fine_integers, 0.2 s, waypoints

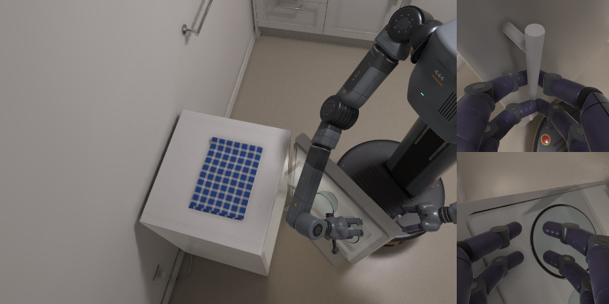R 442 147 255, -66 26 -71, 62 -34 -70, 26, tips 22 -23 175, 22 22 175, -22 23 176, -22 -22 176. L 270 196 209, 65 -40 -65, -53 -85 0, 0, tips 22 6 175, 22 -6 176, -22 -2 173, -22 9 177. Camera 854 271 1741, -9 -42 -90, -87 47 -13
44211,14724,25479,-20806,-12860,6048,2559,2242,-2253,17528,2211,2226,17543,-2211,2308,17595,-2211,-2247,17562,27009,19590,20941,25565,-7260,11862,0,2219,648,17544,2211,-568,17559,-2211,-209,17261,-2211,940,17671

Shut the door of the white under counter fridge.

45929,15185,27755,-20964,-12710,5912,2625,2244,-2264,17527,2211,2239,17537,-2211,2334,17602,-2211,-2198,17583,26998,19715,20890,25556,-7256,11900,0,2206,-2045,15946,2211,3217,15077,-2211,3055,15185,-2211,-3113,15060
